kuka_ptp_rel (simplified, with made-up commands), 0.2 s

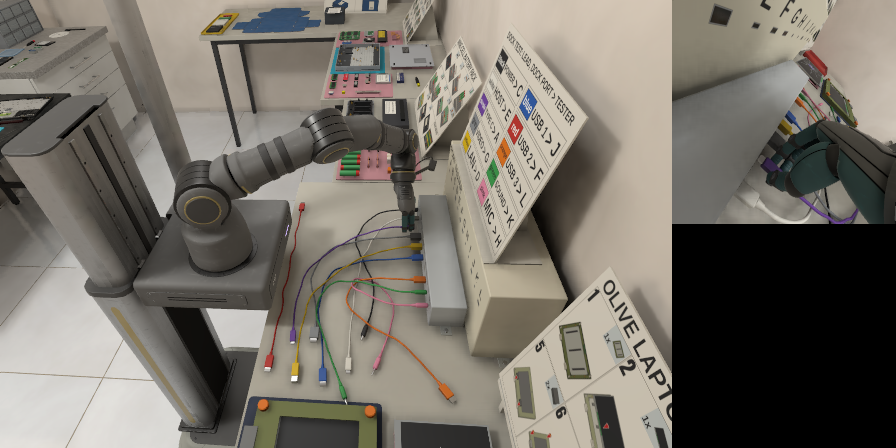R joints -16 68 38 68 118 -90 -23, 477 207 45, 5 -1 -100, -3 -100 1, 7, tips 13 29 104, 20 49 105, 4 49 105. Torso joints 585. Base. Camera 391 -594 776, -10 74 -67, 100 8 -5

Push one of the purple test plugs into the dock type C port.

PTP_REL {A1 -0.97, A2 1.56, A3 -0.36, A4 -3.66, A5 0.29, A6 -1.57, A7 -0.41}
GRIP(0.0)
